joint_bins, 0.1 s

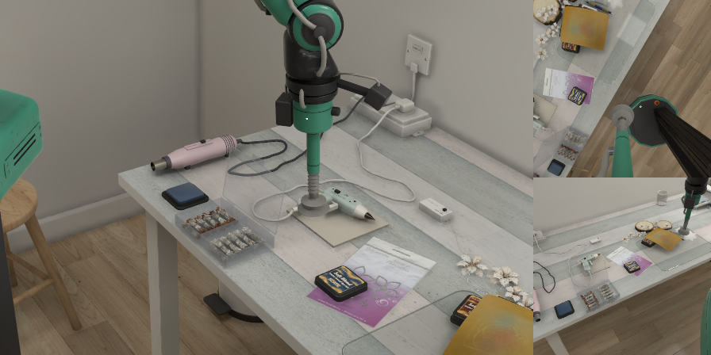R joints 73 31 16 91 -1 38 -152, 193 -456 1053, 0 -6 -100, -98 17 -1, 40. Torso joints 878. Camera -827 -543 1702, 85 13 -51, 17 -99 3

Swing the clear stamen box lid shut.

115 137 128 118 130 122 127 255 128
